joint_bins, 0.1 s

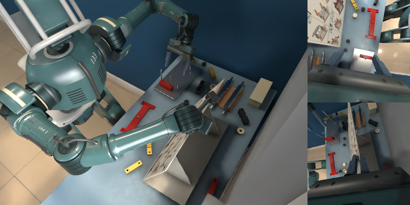R joints 101 5 -89 57 -55 74 -40, 528 108 274, -10 56 -82, 99 5 -10, 10. L joints 112 97 -100 124 -63 90 -62, 298 331 204, -2 -43 -90, -100 5 0, 86. Torso joints 327. Base. Camera 698 -301 950, -40 45 -80, 81 59 -7

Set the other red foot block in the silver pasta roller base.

130 133 129 139 129 127 136 20 128 128 128 128 128 128 128 200 128 128 128 128
